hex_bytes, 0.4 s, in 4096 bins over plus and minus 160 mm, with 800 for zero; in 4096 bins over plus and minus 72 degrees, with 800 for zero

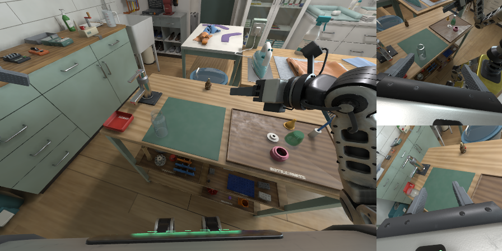R 161 227 310, -49 51 70, 87 34 36, 59. L -275 123 143, 77 55 32, 34 8 -94, 110. Base. Camera 462, 0 78 63, 100 0 0

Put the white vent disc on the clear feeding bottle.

63AB0778B6AC7378AC85F5EB6CBBCC8738DA7AF000800800800
